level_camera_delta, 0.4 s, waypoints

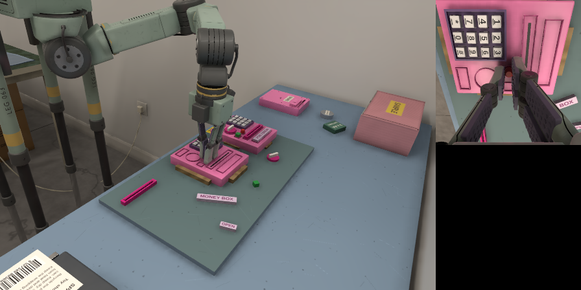R 0 394 612, -1 100 1, 83 2 -56, 9. Base. Camera 451, 3 52 85, 100 -6 0

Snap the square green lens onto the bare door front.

R500497500500500500515
